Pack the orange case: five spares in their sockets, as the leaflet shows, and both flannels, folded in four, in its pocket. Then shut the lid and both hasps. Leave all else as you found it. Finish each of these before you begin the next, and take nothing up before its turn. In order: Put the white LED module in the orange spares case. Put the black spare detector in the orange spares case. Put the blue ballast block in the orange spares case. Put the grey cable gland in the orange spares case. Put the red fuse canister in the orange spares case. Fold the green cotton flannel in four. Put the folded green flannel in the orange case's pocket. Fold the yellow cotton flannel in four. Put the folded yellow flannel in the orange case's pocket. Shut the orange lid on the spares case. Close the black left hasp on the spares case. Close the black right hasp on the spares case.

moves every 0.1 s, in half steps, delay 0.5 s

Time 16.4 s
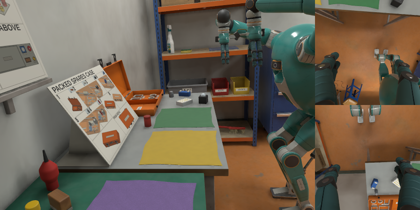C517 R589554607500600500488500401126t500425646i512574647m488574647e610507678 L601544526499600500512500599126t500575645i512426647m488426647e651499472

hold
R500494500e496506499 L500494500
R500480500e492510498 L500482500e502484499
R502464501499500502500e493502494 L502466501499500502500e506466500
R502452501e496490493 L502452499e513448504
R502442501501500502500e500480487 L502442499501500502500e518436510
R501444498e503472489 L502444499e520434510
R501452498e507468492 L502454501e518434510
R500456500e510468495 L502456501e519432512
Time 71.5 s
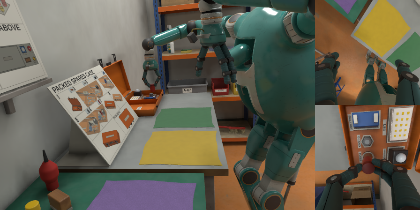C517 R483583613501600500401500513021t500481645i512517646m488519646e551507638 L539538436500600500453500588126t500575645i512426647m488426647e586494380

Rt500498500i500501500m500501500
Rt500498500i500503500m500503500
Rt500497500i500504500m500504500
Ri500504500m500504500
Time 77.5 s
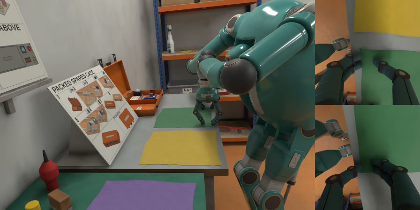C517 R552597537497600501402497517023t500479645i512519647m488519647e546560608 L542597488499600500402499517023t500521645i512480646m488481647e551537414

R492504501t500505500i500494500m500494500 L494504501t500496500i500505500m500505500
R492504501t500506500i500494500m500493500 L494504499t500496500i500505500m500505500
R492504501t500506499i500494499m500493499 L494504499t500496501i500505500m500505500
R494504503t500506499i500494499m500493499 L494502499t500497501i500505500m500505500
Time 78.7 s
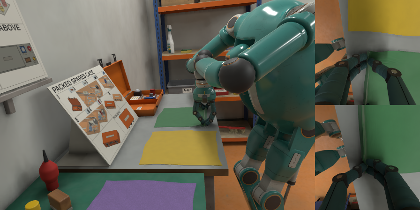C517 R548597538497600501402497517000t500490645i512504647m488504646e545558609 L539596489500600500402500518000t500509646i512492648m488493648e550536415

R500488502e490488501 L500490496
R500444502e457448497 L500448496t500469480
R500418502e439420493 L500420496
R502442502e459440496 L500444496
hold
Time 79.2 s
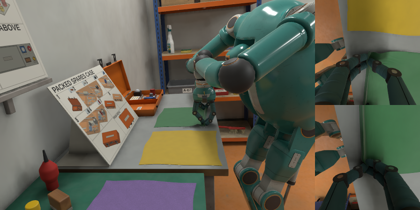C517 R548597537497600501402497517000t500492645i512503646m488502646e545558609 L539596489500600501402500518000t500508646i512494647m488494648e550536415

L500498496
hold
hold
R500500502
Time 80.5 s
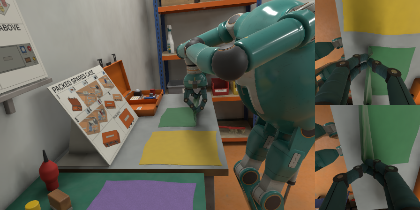C517 R537583539497600501402497518000t500492645i512503646m488502646e533536612 L529581491500600501402500518000t500507645i512494647m488494648e546528417

R451544511 L450544503
R465540508t500527482i500478487m500479487 L466540502t500471481i500524486m500526485
R483524506t500518490i500487493m500488493 L484522498t500481489i500515492m500516491
Rt500502498i500503499m500503499 L494508497t500498497i500500497m500500497
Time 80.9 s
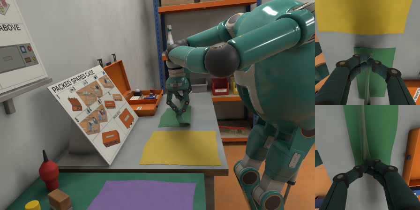C517 R519586542498600501402498518000t500492645i512503646m488502646e534532615 L512585493500600501402500518000t500507645i512494647m488494648e543527424

Rt500492501i500512501m500512501 Lt500508500i500491500m500491499
Rt500490501i500513501m500513501 Lt500510501i500491500m500490500
Rt500490501i500511500 Lt500510501i500491500m500490500
Rt500496500i500504500m500504500 Lt500504500i500496500m500496500
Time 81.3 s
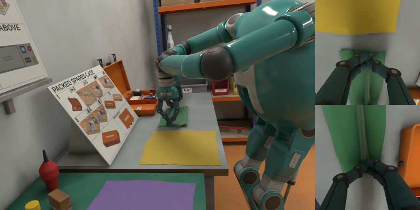C517 R510595544498600501402497518000t500492645i512503646m488502646e534534614 L503593495500600500402500518000t500507645i512494647m488494648e541530431

Rt500500501m500501500 Li500499500
R496500500500500504500t500501500i500499500 L496500500t500499500m500501500
R484498502502500514500t500501500 L482500504
R472496503504500522500 L471500507
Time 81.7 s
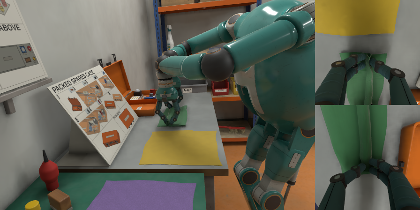C517 R510595544497600501402497518011t500485645i512513647m488513646e535535614 L502594494500600500402500518011t500515645i512487647m488487647e541531431

R466496506505500526500 L465500508
R468496505505500528500t500494500i500506500m500506500 L467500508t500507500i500494500m500493500
R472494505505500524500t500491500i500509500m500509500 L470494505t500509500i500492500m500491500
R478482502502500518500i500508500 L474484505
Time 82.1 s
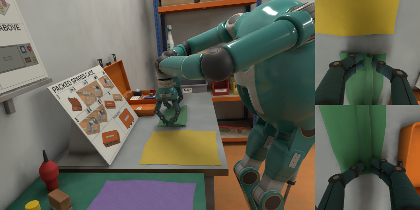C517 R509595544495600501402495517015t500483646i512516647m488515646e535535615 L501594494500600500402500518015t500517645i512484646m488484646e541531431

R486462502501500510500 L484464502
R496456502498504504500t500496500i500505500m500505500 L499456492t500501500i500498500
R506474501494518497500t500492500i500509500m500509500 L520470464
R510496501489530493500e500502502 L535490438
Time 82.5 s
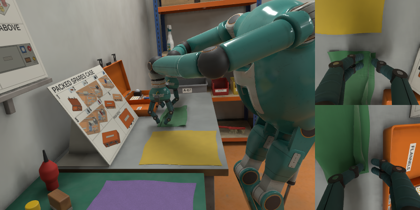C517 R502594545476597505405475517020t500481646i512518646m488518646e535534615 L494594496500600500402500518020t500520645i512482646m488482646e539530436

R510506501489534493500i500505500e502506504 L542498427
R510506503489536493500m500502500 L542498427
R510504503489536493500t500499500 L540496427
R512506503489536493500 L543500429500498498500
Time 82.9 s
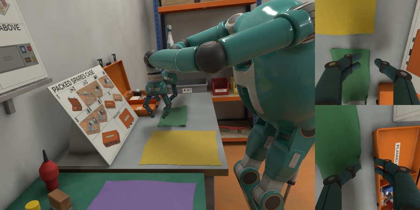C517 R499587546470595505407469520035t500474646i512525647m488525647e534531615 L492586495500600500402499518032t500525645i512477646m488476646e538526437

R512506501489536493500 L543498429
R512508503489536493500 L542498427
R510506503491536493500 L542498427
R510506503493536493500 L542498427
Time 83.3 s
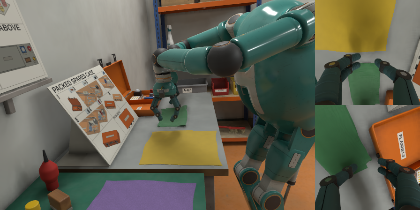C517 R502588546476597504414477546047t500467646i512532647m488532647e535533616 L501585479499600500402499518032t500525645i512476646m488476646e544526420

R512506501493536493500 L540498427
R512506501493536493500 L541498429
R510506503493536493500 L541498429
R510506503493536493500 L542498427
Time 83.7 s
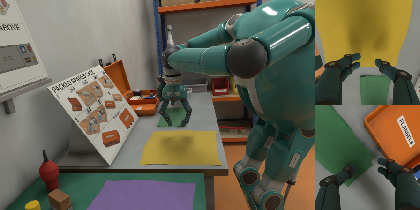C517 R504589547482598502429486569048t500467646i512532647m488532647e537536617 L510585463499600500401499517032t500525645i512476646m488476646e553524405

R510506503493536491500 L542498427
R510506503495536490500e506506503 L543498429500498498500
R510506501495536492500 L543498429
R512506501495536492500 L540498427
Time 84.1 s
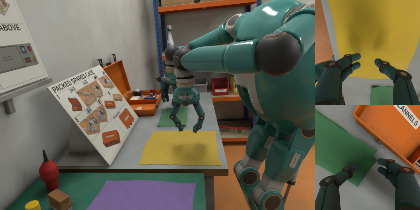C517 R507590547488599501450493586048t500467646i512532647m488532647e538539617 L519585448499600500401499517032t500525645i512476646m488476646e566521392

R512506503497536490500 L540498427
R510504503499532492500 L537498436
R506504501500518496500 L520498466498500500500
L505500491
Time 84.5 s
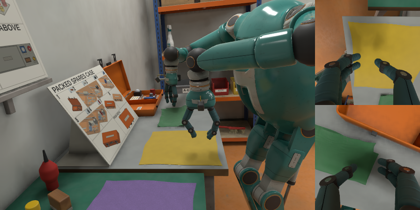C517 R509591548494600499475500597048t500467646i512532647m488532647e540542617 L529584432500600500401500516032t500525645i512476646m488476646e580515382

R498500500
hold
hold
R486516504500504500500
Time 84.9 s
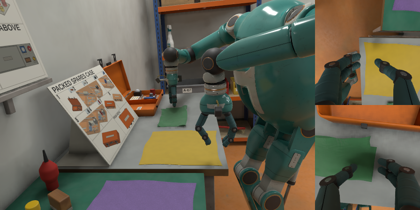C517 R512592548499600497498502600048t500467646i512532647m488532647e541544617 L536584419500600500401500516032t500525645i512476646m488476646e595507376

R475532507500510500500 L500500500
R483526506
hold
hold
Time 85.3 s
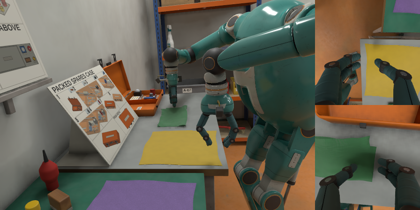C517 R512593548500600497500503600048t500467646i512532647m488532647e541544617 L537584418500600499401500516032t500525645i512476646m488476646e596507376

hold
hold
R498504500
R500504500500502500500
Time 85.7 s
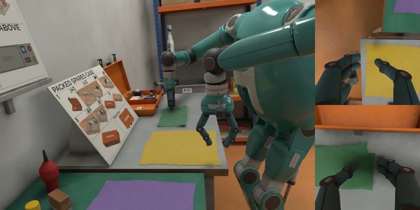C517 R508597549500600497504503600048t500467646i512532647m488532647e542546617 L537584418500600499401500516032t500525645i512476646m488476646e596507376

R500504500
R500506500
R500506500
hold
hold
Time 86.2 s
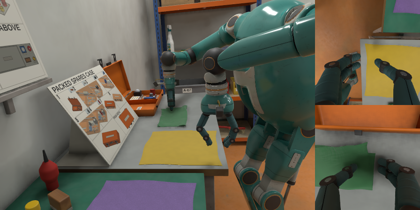C517 R508597549499600497504503600048t500467646i512532647m488532647e542546617 L537584417500600499401500516032t500525645i512476646m488476646e596507376

R500506496t500505500i500495500m500496500
R499504488
R498504484t500505500
R499504488t500505500i500495500m500496500
R499504492t500505500i500495500m500496500
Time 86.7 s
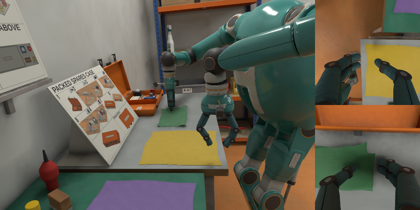C517 R508598549499600498505502600048t500467646i512531646m488532646e542546617 L537584417500600499401500516032t500525645i512476646m488476646e596507376

R499502492t500505500m500496500
R499504492t500505500i500496500m500496500
R499504492t500505500i500496500m500496500
R499504494t500504500i500496500m500496500
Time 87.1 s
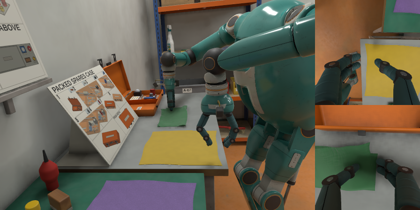C517 R508598547500600498505502600039t500473645i512528646m488529646e541547615 L537584417500600499401500516032t500525645i512476646m488476646e596507376

R499504494t500504500i500496500m500496500
R499504494t500504500i500496500m500496500
R499504494t500504500i500496500
R499504494t500504500i500496500m500496500
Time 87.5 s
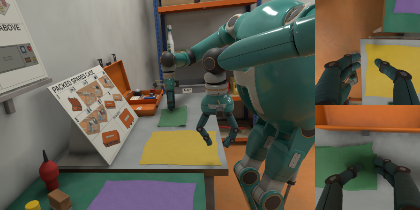C517 R508598545499600497505503600028t500479645i512523646m488526646e541547614 L537584417500600499401500516032t500525645i512476646m488476646e596507376

R499504494t500504500i500496500m500496500
R499504494t500504501i500496501
R499504494t500503501i500496501m500496501
R499506494t500503501i500495500
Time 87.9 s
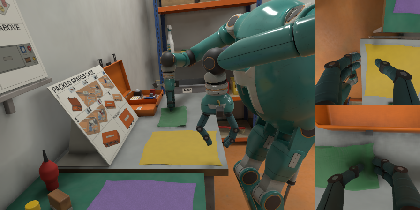C517 R508598544499600497505503600020t500484645i512519646m488522646e540547613 L537584417500600499401500516032t500525645i512476646m488476646e596507376

R499506494500500498500t500504500i500494499m500496500
R500506496t500504500i500494500m500495500
R500504498t500505500i500494500m500495500
Rt500499500i500493499m500495500
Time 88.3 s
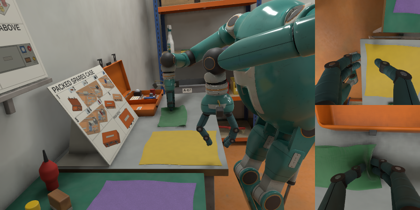C517 R508598543499600497505503600011t500488645i512515646m488518646e539548612 L537584417500600499401500516032t500525645i512476646m488476646e596507376

R500506498i500492499m500494500
Rt500500499i500492498m500493499
Ri500492499m500493499
Ri500492499m500493499
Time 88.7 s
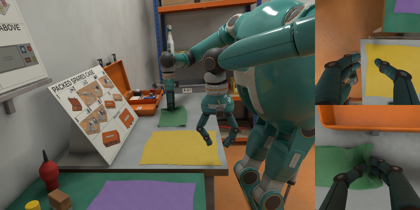C517 R508597542500600497505503600005t500492646i512512648m488515647e539548611 L537584417500600499401500516032t500525645i512476646m488476646e596507376

Rt500502499i500497498m500493499
Rt500502499i500498498m500493499
Rm500492499
R500480500t500507497i500492497m500494497
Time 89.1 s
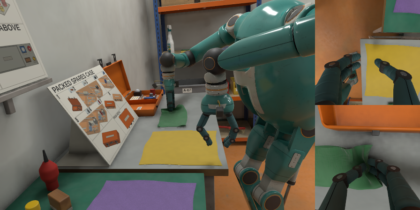C517 R508597542500600497505503600003t500490646i512508648m488511647e539548610 L537584418500600499401500516032t500525645i512476646m488476646e596507376

R500434500t500519491i500483493m500485493
R500422500t500529483i500475487m500478487
R500458500t500531480i500474485m500475485
R502492500
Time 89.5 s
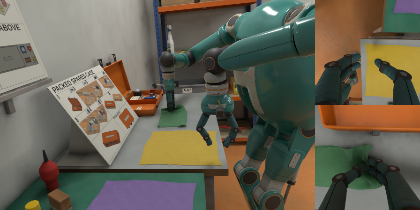C517 R508597542500600497505503600002t500489646i512508648m488508648e539548610 L537584417500600499401500516032t500525645i512476646m488476646e596507376

R500500500500500500500t500529481
Rm500479487
hold
hold
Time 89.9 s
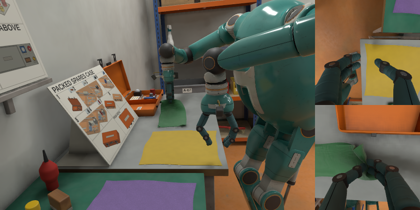C517 R508586542500600497505503600000t500490646i512505647m488506647e536544610 L537583417500600499401500516032t500525645i512476646m488476646e596507376

hold
R513472527502470500500e501472528
R526442552502442502500e505432560
R531428563502430502500e512404573
R531432561502430500500e519406566
R522440552504430500500e522430550
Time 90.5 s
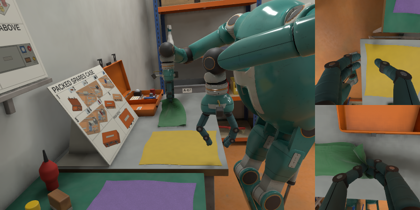C517 R508586542500600497505503600000t500491645i512505647m488503646e536543610 L537584417500600499401500516032t500525645i512476646m488476646e596507376

R511450541504430500500e518454532
R491456527502432500500e508466517
R476462519502430500500e498472504
R458466507502430500500e487464493
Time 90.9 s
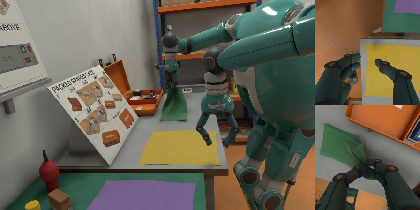C517 R513574552499600498465501594000t500491645i512505647m488503646e537531620 L537583418500600499401500516032t500525645i512476646m488476646e596507376

R445470498500432500500e480468484
R437478493500436500500e477484474
R431484491502444504500
R425488492504466514500
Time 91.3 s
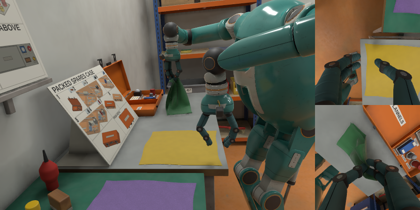C517 R513563560499600500423500564000t500491645i512505647m488503645e541519628 L537584417500600499401500516032t500525645i512476646m488476646e596507376

R421498493504486520500
R415498491503492524500m500480488
R412502489503494524500
R410506490502496522500
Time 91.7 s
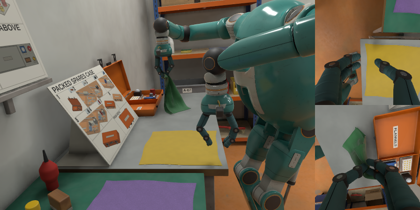C517 R501557560499600500402499521000t500492645i512505647m488503645e537514625 L537583417500600499401500516032t500525645i512476646m488476646e596507376

R412510489502498518500
R416512489502500516500
R419514491502500514500
R419518491502500514500
